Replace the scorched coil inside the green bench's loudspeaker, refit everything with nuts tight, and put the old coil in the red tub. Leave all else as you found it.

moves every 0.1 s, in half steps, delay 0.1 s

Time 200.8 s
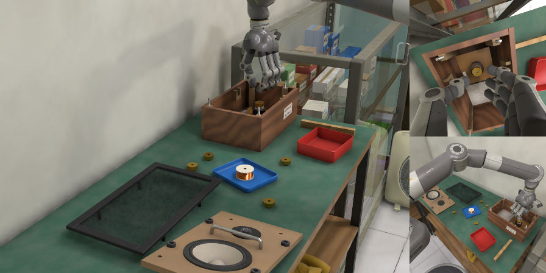C524 R544636659504600496566495425034t500470676i530527678m500527678r470527678e565541569

hold
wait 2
R500528500500496500500
R500554500500494500500e493536504
R501562502500494500500
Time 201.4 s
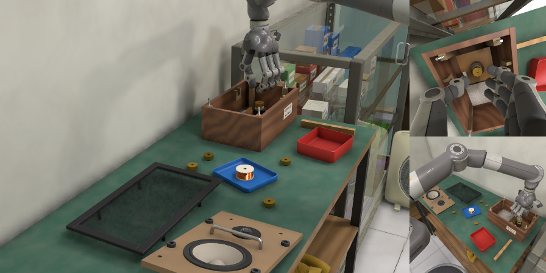C524 R544638659503600496567495426034t500470676i530527678m500527678r470527678e565542569

R500552500502494499500
R502538499
R499526498
R500512500
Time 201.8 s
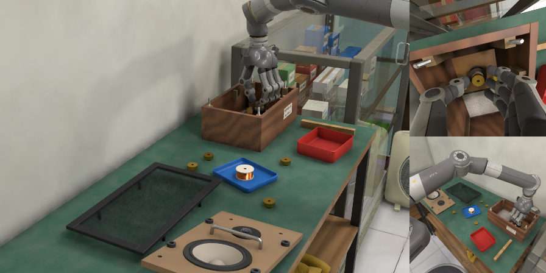C524 R544649659504600496570494428034t500470676i530527678m500527678r470527678e564549570

hold
hold
R500500500
Rt500505500i500496500m500496500r500496500
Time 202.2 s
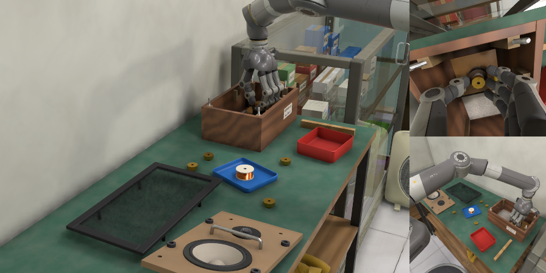C524 R544651659504600497570495428034t500470676i530527678m500527678r470527678e564550570

Rt500506500m500495500
Ri500495500m500495500r500495500
Rt500506500i500495500m500500499r500495500
Ri500495500m500500499r500496500
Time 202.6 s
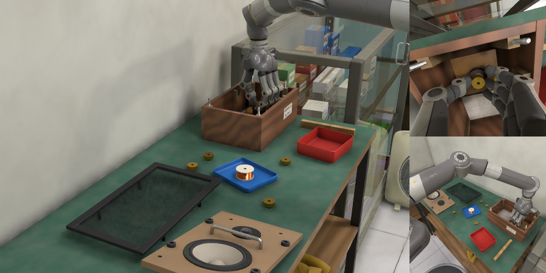C524 R544651659504600497570495428026t500475676i530523678m500525679r470523678e564550570

Rt500508497i500498499m500495498r500498499
Rt500515494i500495498m500489498r500495498
Rt500520491i500493497m500486496r500492497
R502498499500496500500m500486496
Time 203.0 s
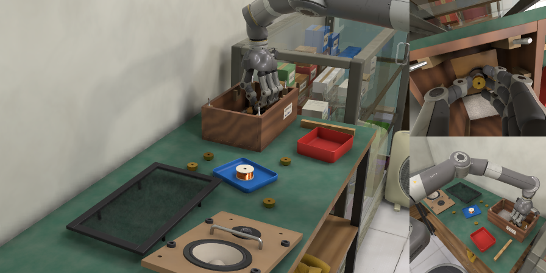C524 R544651659504600497570495428023t500478675i530518677m500525678r470518677e564550570

R502498499498476501500t500519492i500494498m500484495r500494498
R501498497498456501500
R501498497500448500500t500517493i500498500
R503498496500442500500t500516494m500484496r500500501
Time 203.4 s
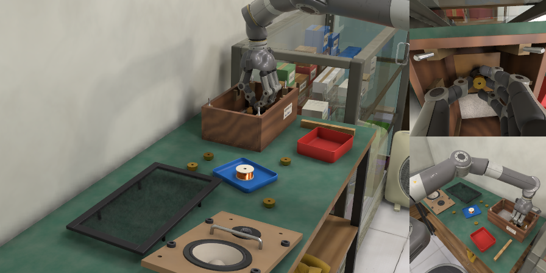C524 R544651659504600497584495445022t500480675i530512674m500525678r470512674e565549571

R503498496500422500500t500514494i500501501m500485496r500501501
R503498496501402502500t500513495i500502501r500502501
R504498498501394502500t500512496i500503501m500487497r500502501
R504498498500394500500t500510497r500503501
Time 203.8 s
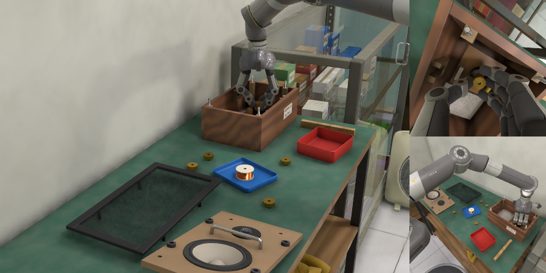C524 R544651658505600500600495505022t500480675i530512675m500525679r470512675e566543571

R504498498500392500500i500502501e514464504
R504500500500392500500t500509497i500502501m500489497
R504500500500394500500t500508497i500502501m500490498r500502501
R504500500500394500500t500508497i500502500m500491497
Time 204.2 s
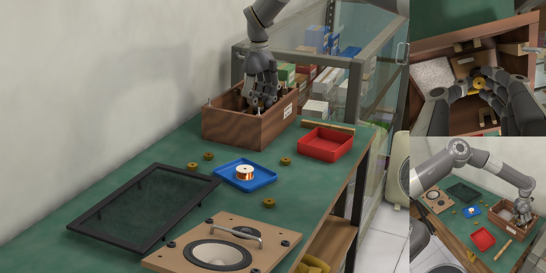C524 R544651658503600504565495576023t500479676i530515676m500525679r470515676e569535573

R505500502500394500500t500507497i500502500r500502500
R504500503500394500500i500502500r500502500
R504500503500394500500
R504500503498394501500t500511496i500499500m500489497r500499500
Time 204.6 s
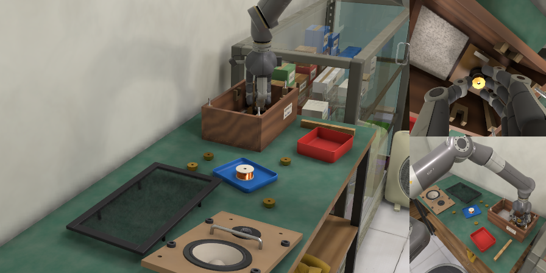C524 R545651658500600505490495599023t500478676i530517677m500524678r470517677e575527578

R502500504498394501500t500515494i500496499m500487497r500496499
R502500504500394500500t500517493i500495498m500486496
R502500504500394500500r500496499
R500500504500394500500t500515494i500498499r500498499
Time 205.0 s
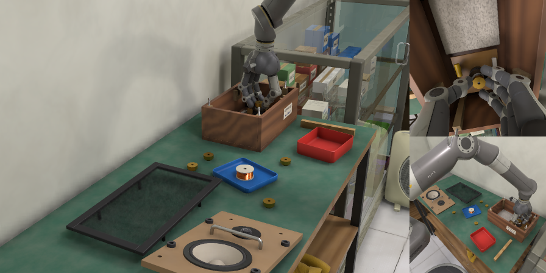C524 R545651658496600503421495561022t500479675i530514675m500524679r470514676e584523585

R500500504500394500500t500514495m500486496
R497500504500394500500t500513495i500501501m500487496r500501500e528506530
R497500504498396501500t500512496
R497500504499394498500
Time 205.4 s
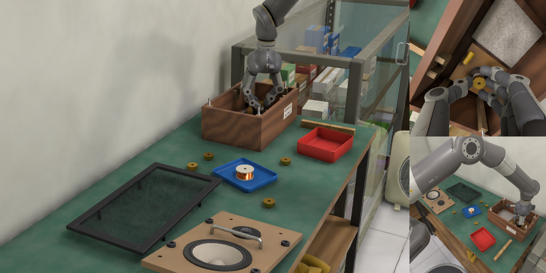C524 R545651658495600500401495485022t500479675i530513675m500525679r470513675e592522593

R496500502500394500500i500501500
R496500502500402500500t500511496
R497500499500440500500t500510497m500488497r500502501
R497500499500480500500i500501501
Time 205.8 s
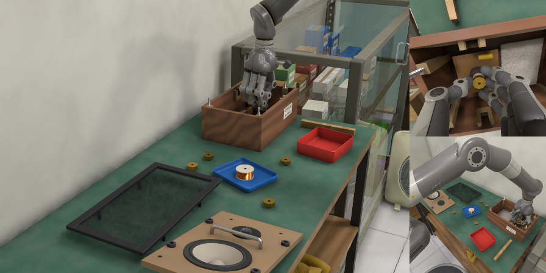C524 R545651659497600496437495422023t500479675i530514676m500525679r470514675e598524599

hold
Rt500510497
Rt500507498m500491498
Rt500502499m500497499
Rt500499500m500501500
Rt500498500i500502500m500502500r500502500
Rt500497500i500504500m500503500r500504500
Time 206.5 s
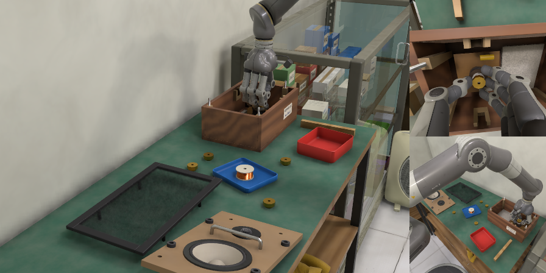C524 R545651659497600496440495420025t500477676i530515677m500526679r470515676e598525599

Rt500496500i500505500m500504500r500505500
Rt500493500i500509501r500509501
Ri500508501m500500499r500508501
Rt500497499r500507501
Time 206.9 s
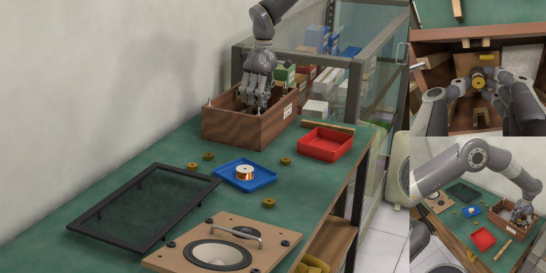C524 R545651659497600496440495420034t500472676i530522677m500530679r470522677e598525599

Ri500504501r500504501
Rm500499500
R500498500
R500496500500502500500
R500496500500514500500
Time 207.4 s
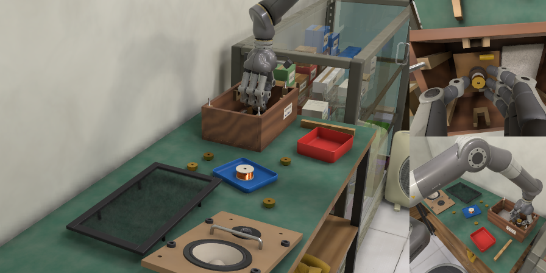C524 R545651659497600496440495420034t500470675i530527678m500528678r470527678e598525599

R502496499500534500500
R502498499500564500500
R501498497500590500500
R501500497500602500500
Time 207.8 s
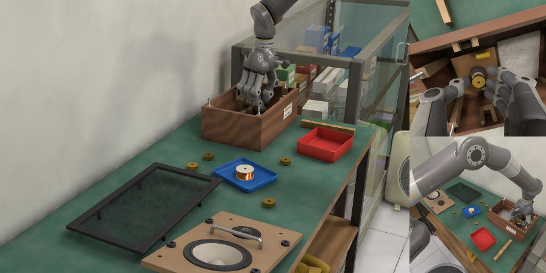C524 R545650659496600497421495440034t500470675i530527678m500528678r470527678e597523597

R501500497500606500500
R501500497500606500500e463496465
R501498497500604500500
R498500496500604500500
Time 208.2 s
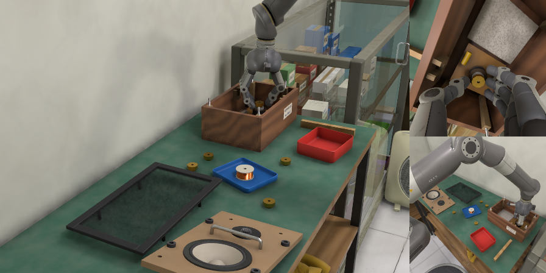C524 R545650658495600501401495514034t500470675i530527678m500528678r470527678e590522591

R499500498500604500500
R499500498500606500500
R497500499500606500500
R496500497500604500500
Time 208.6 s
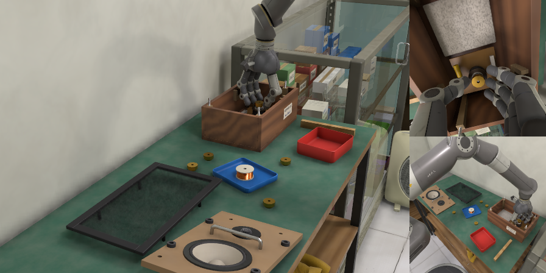C524 R545650658497600504442495581034t500470675i530527678m500528678r470527678e582523583

R497500499500604500500
R498500501500604500500
R498500501500604500500
R497500499500604500500
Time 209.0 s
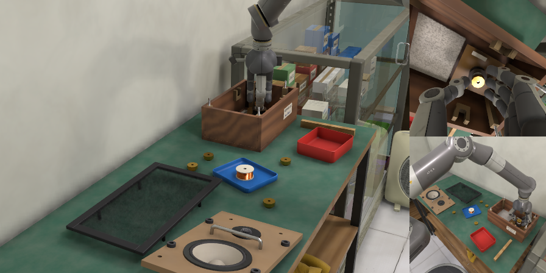C524 R545650658500600505518495598034t500470675i530527678m500528678r470527678e575528577

R497500499499604498500
R498500501499604498500e473544480
R499502503502604499500
R499502503502604499500
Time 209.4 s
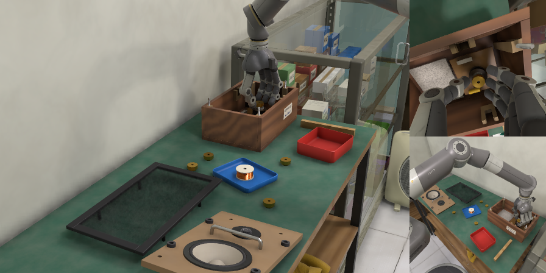C524 R544650658504600502583495556034t500470675i530527678m500528678r470527678e569536572

R501500502500606500500
R501500502501606502500
R502500504500604500500
R501500502500604500500
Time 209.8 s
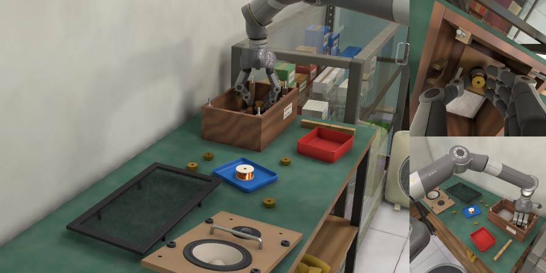C524 R544650658505600499598495478034t500470675i530527678m500528678r470527678e565544571

R502502504500600500500
R501504502500576500500
R502504499500546500500
R500502500500522500500
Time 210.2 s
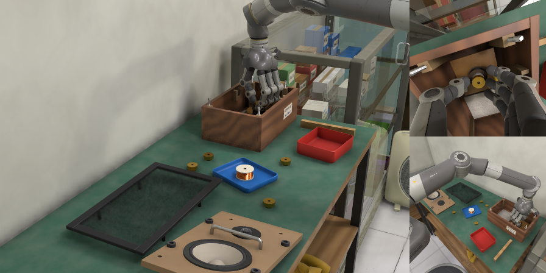C524 R544651659503600496560495420034t500470675i530527678m500528678r470527678e564550571

hold
hold
hold
Rt500503500i500496500m500496500r500496500
Rt500510500i500495500m500495500r500490500
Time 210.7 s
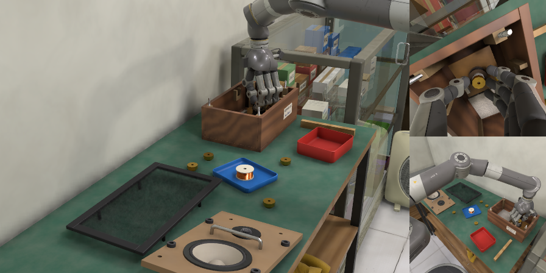C524 R544651659503600496552495415034t500470675i530527678m500528678r470527678e564551571

Ri500495500m500495500r500495500
Rt500504501i500495500m500500499r500495500
Rt500498500i500495500m500500499r500497500
Rt500502499i500499500m500496499r500499500
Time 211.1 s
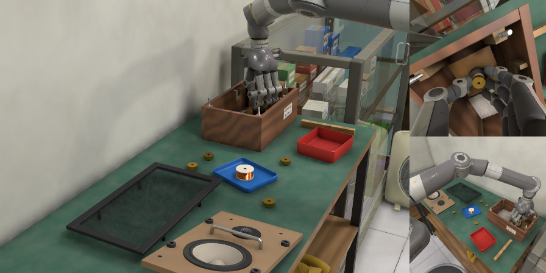C524 R544651659503600496552495415027t500476676i530521678m500526678r470520678e564551571

Rt500507497i500499499m500494499r500498499
Rt500511496i500497498m500492498r500496498
R500500500500492500500t500511496
R499500498500456500500t500510497e501492497
R499500498500416500500m500492498
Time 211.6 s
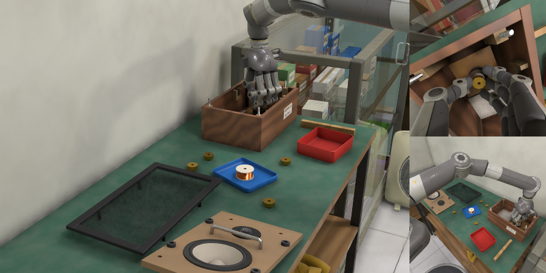C524 R544651659503600496554495416025t500478675i530518677m500525678r470516676e564551571

R500498496500396500500
R500498496500392500500
R501500497500392500500
R503500496500394500500e508468502
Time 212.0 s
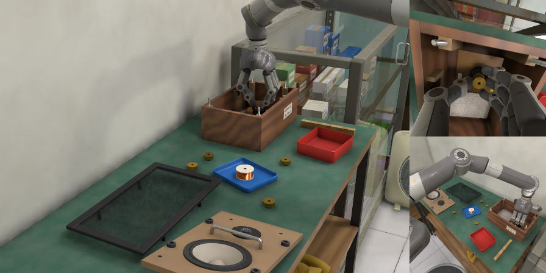C524 R544651659505600499596495472024t500478675i530517676m500525678r470515676e565545571

R504498498500392500500
R504498498500392500500
R504500500500394500500
R504500500500394500500m500491498
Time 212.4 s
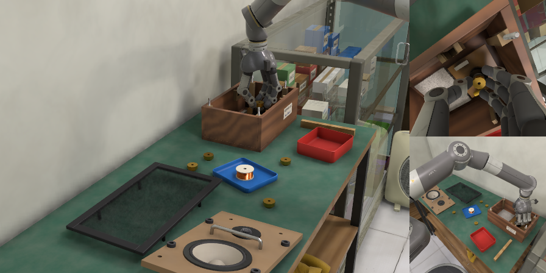C524 R544651658504600503586495551024t500479675i530517676m500526678r470515676e568538572

R504498500500394500500
R505498502500394500500e527466520
R505498502500394500500i500499500r500499500
R506500503500394500500t500509497
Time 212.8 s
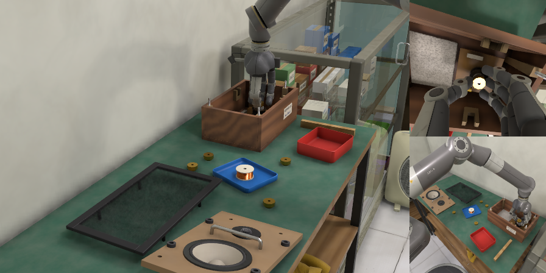C524 R544651658501600505523495597023t500479675i530517676m500525678r470515676e573530576

R505500504500394500500
R503498505500394500500
R503500505498394501500
R503500505498394501500
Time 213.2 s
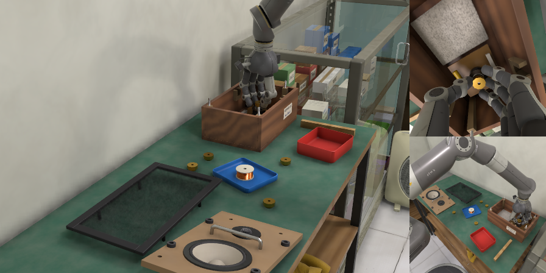C524 R545651657498600505445495583023t500479675i530516676m500525678r470514676e581524583

R501500506500394500500
R498498505500394500500
R498498505500394500500
R498500505498394501500e531506529
